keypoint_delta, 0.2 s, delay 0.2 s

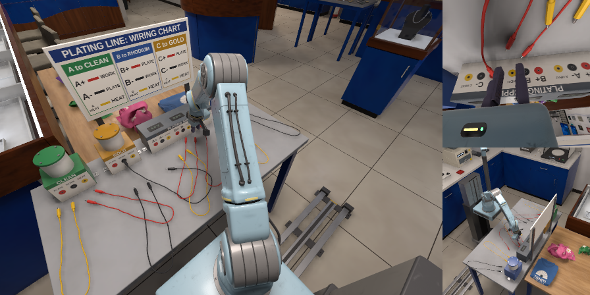R -130 623 710, -20 96 17, -67 -1 -74, 22. Base. Camera 714, 0 73 69, 100 0 0

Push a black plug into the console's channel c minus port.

R479498436480499493499498480 B500500500
